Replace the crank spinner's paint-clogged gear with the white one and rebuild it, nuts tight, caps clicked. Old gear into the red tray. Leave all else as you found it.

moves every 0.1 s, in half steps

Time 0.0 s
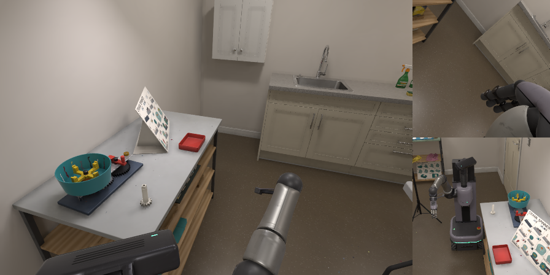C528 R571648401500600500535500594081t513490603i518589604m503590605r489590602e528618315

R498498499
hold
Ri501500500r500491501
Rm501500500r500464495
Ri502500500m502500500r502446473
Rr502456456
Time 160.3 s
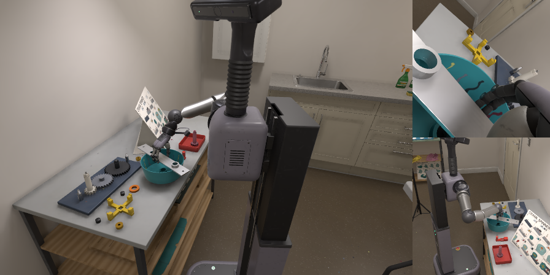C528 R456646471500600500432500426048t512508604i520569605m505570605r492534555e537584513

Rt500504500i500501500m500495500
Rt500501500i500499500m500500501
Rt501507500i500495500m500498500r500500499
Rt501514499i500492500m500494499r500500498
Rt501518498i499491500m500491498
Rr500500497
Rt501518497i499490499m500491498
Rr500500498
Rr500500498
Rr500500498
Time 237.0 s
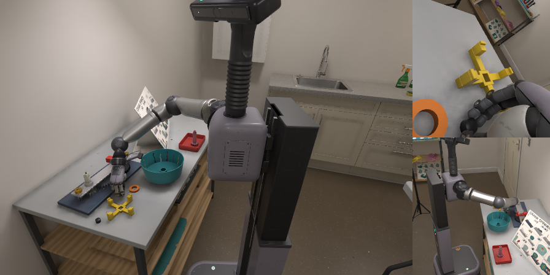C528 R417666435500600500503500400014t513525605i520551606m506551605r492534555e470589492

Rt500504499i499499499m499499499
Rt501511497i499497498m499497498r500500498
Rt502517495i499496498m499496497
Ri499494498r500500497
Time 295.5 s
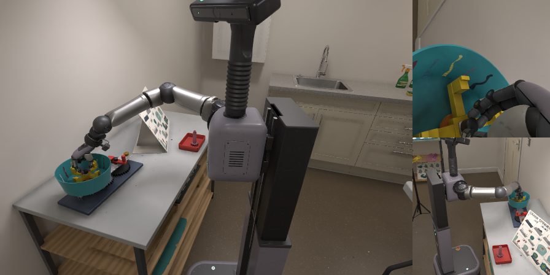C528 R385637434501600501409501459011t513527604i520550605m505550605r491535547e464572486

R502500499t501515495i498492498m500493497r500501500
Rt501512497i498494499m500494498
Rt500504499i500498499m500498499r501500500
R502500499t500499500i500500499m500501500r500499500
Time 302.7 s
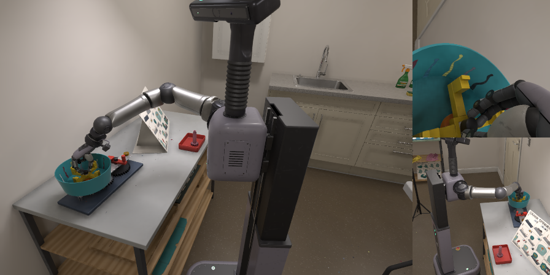C528 R385637434500600500409500459013t513526604i521552606m505551606r491534549e465572486

Rt500497500i499503500m500503500r500500501
Rt500496500i500504500m500504500
Rt500493500i500509500m500509500r500500503
Rr500500504
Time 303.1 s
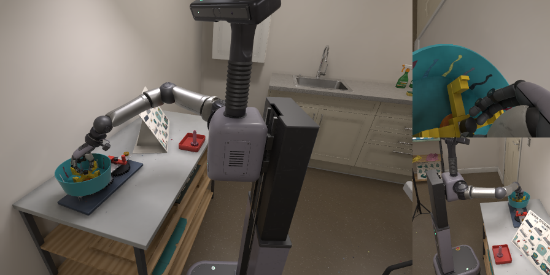C528 R386637434500600500409500459020t513523604i520555606m505555606r491534550e465572486

Rr500500504
Rt500498500r500500503
Ri499500500r500500502
hold
R501494496
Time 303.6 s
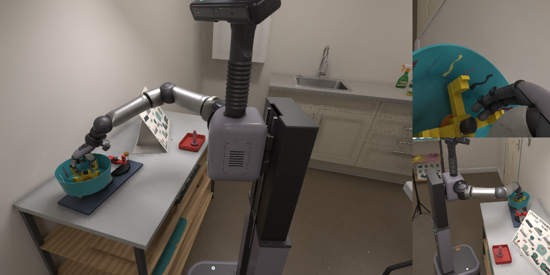C528 R386637434500600500409500459032t512518604i520562606m505562606r491534555e465572486

R503474497
R502448499t500496501i500503500m500504500
R502426499t500487501i500512500m500512500e508476507
R505412497t500480500i500520499m500520499e510472507
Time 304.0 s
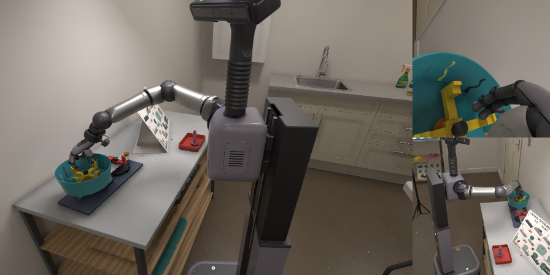C528 R386633434500600500409500459035t512516605i520563606m505564606r491534555e466570487

R514398494t500476498i500522499m500524499e516466511
R531386488
R558392480i500508499
R585406473i500503499
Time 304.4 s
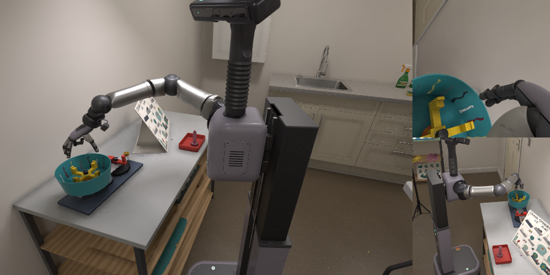C528 R389614433500600500409500459081t512491603i520588605m505589605r491534555e469563489

R610430466
R621450463e549474537
R619464462e544482534
R606474466e536488525
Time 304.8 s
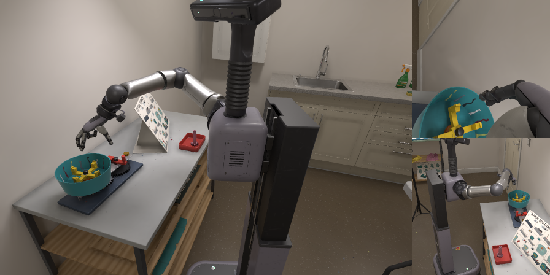C528 R405605428499600500409499459081t512490603i520587605m505590605r491534555e477558495

R574482476e525490516
hold
hold
hold
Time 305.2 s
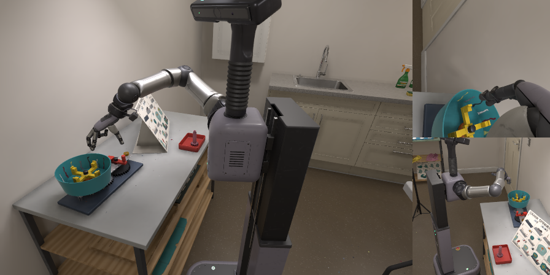C528 R417602425499600500409499459081t512490603i520587605m505590605r491534555e480556497

hold
hold
hold
hold
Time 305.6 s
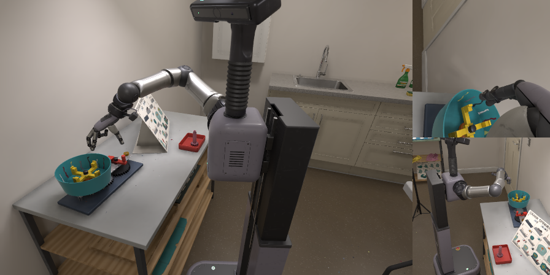C528 R417602425500600500409500459081t512490603i520587605m505590605r491534555e480556497

hold
hold
hold
hold
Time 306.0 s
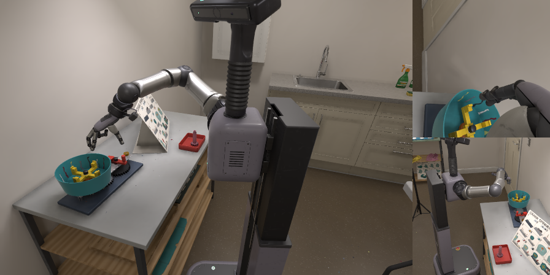C528 R417602425500600500409500459081t512490603i520587605m505590605r491534555e480556497

hold
hold
hold
hold
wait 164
done
